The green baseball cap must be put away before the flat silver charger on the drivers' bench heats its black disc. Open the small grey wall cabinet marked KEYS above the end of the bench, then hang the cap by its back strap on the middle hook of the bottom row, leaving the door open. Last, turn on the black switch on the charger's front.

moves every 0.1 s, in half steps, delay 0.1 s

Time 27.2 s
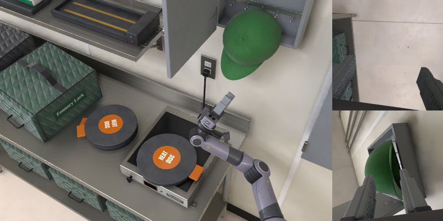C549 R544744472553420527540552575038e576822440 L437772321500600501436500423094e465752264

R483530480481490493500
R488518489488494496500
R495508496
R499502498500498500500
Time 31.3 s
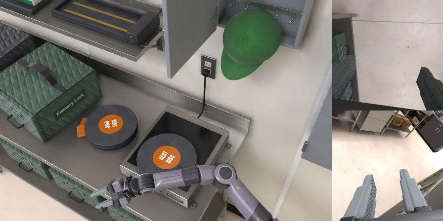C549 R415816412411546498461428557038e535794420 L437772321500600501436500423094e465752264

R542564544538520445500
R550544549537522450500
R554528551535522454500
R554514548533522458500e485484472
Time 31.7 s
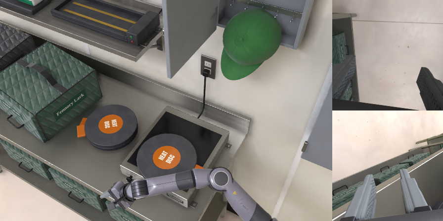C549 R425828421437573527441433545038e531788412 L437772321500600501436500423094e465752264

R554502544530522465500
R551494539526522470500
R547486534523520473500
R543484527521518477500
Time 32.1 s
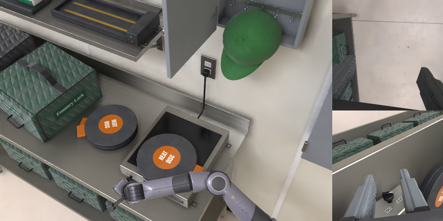C549 R436828430463578551432440542038e528785407 L437772321500600501436500423094e465752264

R536484522517516482500
R528486518515512486500
R522488512510510489500
R514492508506506494500
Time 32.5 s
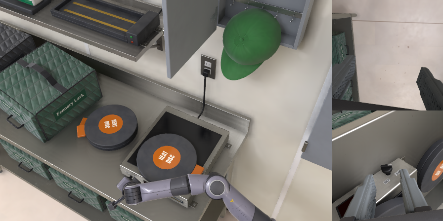C549 R443824435478575563429443542038e527783404 L437772321500600501436500423094e465752264

hold
hold
hold
R497508507498502497500
R495518515497502495500
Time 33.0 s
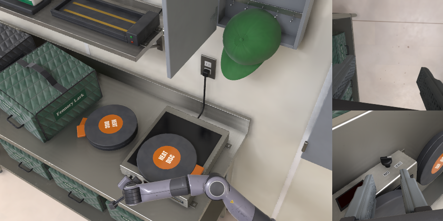C549 R445824436481574564429444543038e526783404 L437772321500600501436500423094e465752264

R489534528495500489500
R485544540493500485500
R485550540493500488500
R489546535496500493500
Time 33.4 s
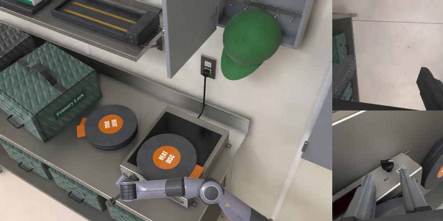C549 R442831442488578561425452546038e520793401 L437772321500600501436500423094e465752264

R493540533
R494536528
R496526519500500500500
R498514511
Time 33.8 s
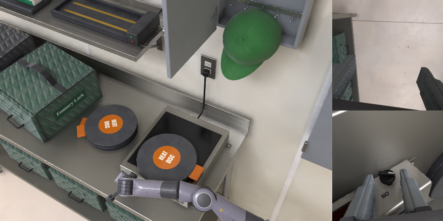C549 R441840449490579560424455547038e517800400 L437772321500600501436500423094e465752264

R498506504
hold
R500500500
hold
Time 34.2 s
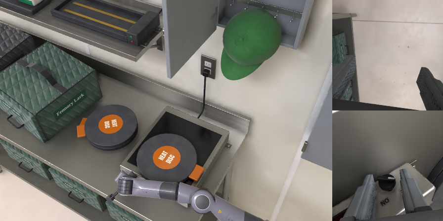C549 R441841450490579560424455547038e516801400 L437772321500600501436500423094e465752264

hold
R500500500500500500462
hold
hold
hold
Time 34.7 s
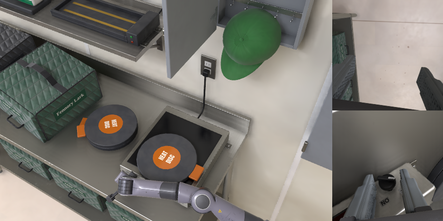C549 R441841450490579560424455547033e516801400 L437772321500600501436500423094e465752264

hold
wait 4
R497498502503500505500
R497498502506500510500
R497498502511500517500
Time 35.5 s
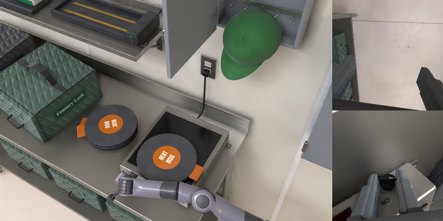C549 R441841450489578561425453546026e518799402 L437772321500600501436500423094e465752264

R497496502515500524500
R497496502516500530500
R498496504519500533500
R498496504519500533500
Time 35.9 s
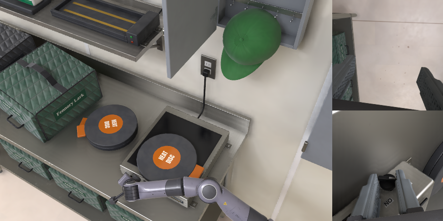C549 R441841450476568569434436540026e525792409 L437772321500600501436500423094e465752264

R496494505518500531500e525494524
R496494505518500531500
R496494505519500533500e518506522
R496492505519500533500e514514522
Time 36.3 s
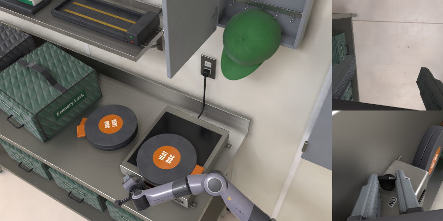C549 R440841450463551577450419530026e529792413 L437772321500600501436500423094e465752264

R496492505519500533500
R497492507518500531500
R497492507516500530500
R497492507512500523500
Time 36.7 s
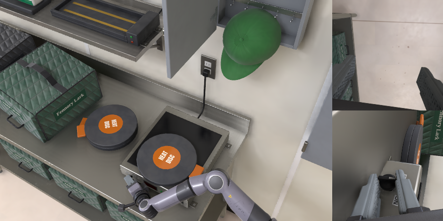C549 R440841450453532583469407518026e530795416 L437772321500600501436500423094e465752264

R496490505507500515500
R496492505504500510500
hold
hold
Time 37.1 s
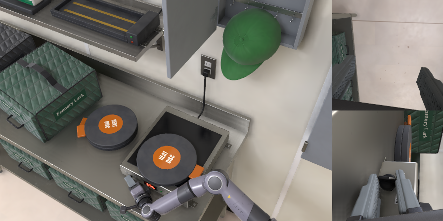C549 R440841449451524584476404514026e530796416 L437772321500600501436500423094e465752264

R496492505499500503510
R496492505499500503509
hold
hold
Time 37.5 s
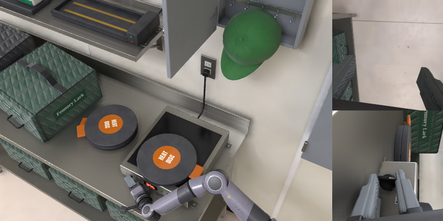C549 R440841449451524584476404514027e530795416 L437772321500600501436500423094e465752264

R498498504499500503500
hold
hold
hold
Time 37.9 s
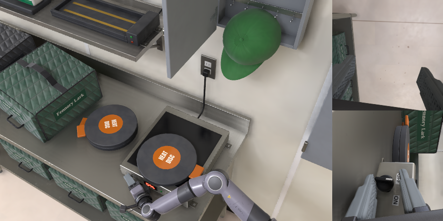C549 R440840450451523584478404514035e530795416 L437772321500600501436500423094e465752264

R499498503500500500500
R501500502498500497500
R500500500495500492500
R502502499490500480500
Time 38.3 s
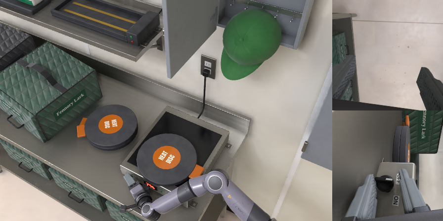C549 R440840450451525583476404515035e530795416 L437772321500600501436500423094e465752264

R501504497486500474500
R501504494481500470500
R501504494480500468500
R501502497480498468500
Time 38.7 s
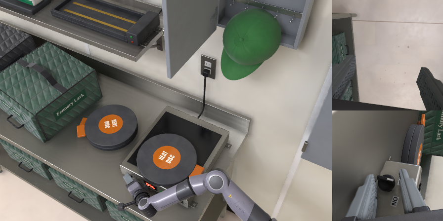C549 R440841450458544580458413526035e530793415 L437772321500600501436500423094e465752264

R500502500481498467500
R500502500480498465500
R500502500481500467500
R501500502482500469500
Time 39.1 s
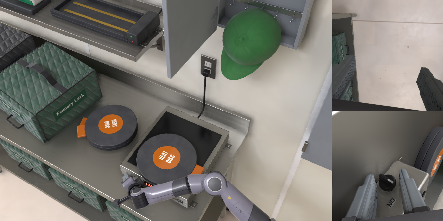C549 R440841450471564571439431538035e526795411 L437772321500600501436500423094e465752264

R500500500484500470500
R500500500486500478500
R502500499491498486500
R501498502496498493500
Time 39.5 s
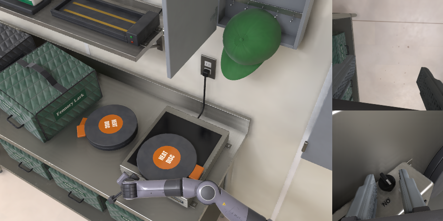C549 R441841450485576563427448545035e520799405 L437772321500600501436500423094e465752264

R500500500
hold
R500500500501502502465
hold
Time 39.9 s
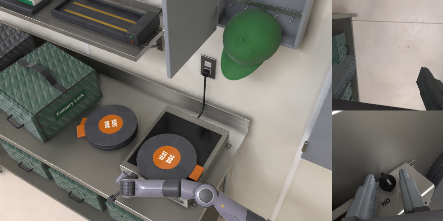C549 R441841450486577562426450545035e519799405 L437772321500600501436500423094e465752264

R501498502500500500500
hold
hold
hold
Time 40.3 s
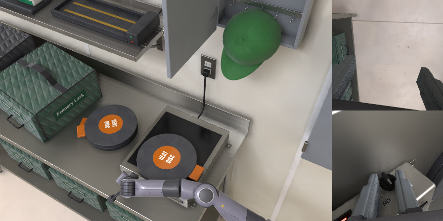C549 R441841450486577562426450546025e520799405 L437772321500600501436500423094e465752264

hold
hold
hold
R497498502505500504500
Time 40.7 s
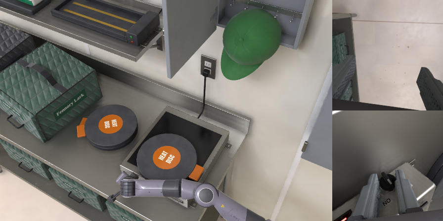C549 R441841450486577562426450546025e520799405 L437772321500600501436500423094e465752264

R497498502508500509500
R498498504513500520500
R498498504517500527500
R499498503520500532500
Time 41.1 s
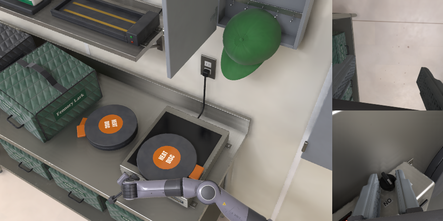C549 R441841450479571567432440542025e524796410 L437772320500600501436500423094e465752264

R498498501520500535500
R498498501520498535500
R498498501519500533500
R498500501519500533500
